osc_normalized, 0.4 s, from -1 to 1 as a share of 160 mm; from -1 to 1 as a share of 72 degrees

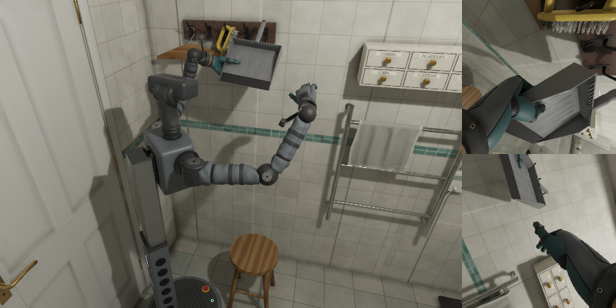R 589 -197 1463, 79 35 -50, 9 75 66, 0, tips 64 96 81, 21 80 125, 5 80 125, -12 81 121, -33 81 110. L 480 190 1544, 84 -54 -1, -40 -63 67, 0, tips 16 -40 123, 21 -53 125, 4 -51 124, -12 -49 120, -27 -49 109. Camera -278 -1067 1939, 42 74 -52, 87 -50 -1

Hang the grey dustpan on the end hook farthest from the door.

[0.000, 0.000, 0.000, 0.000, 0.000, 0.000, 1.00, 0.000, 0.000, 0.000, 0.000, 0.000, 0.000, 0.000, 0.000, 0.000, 0.000, 0.000, 0.000, 0.000, 0.000, 0.000, 0.040, 0.036, -0.068, 0.000, 0.000, 0.000, 1.00, 0.000, 0.000, 0.000, 0.000, 0.000, 0.000, 0.000, 0.000, 0.000, 0.000, 0.000, 0.000, 0.000, 0.000, 0.000]
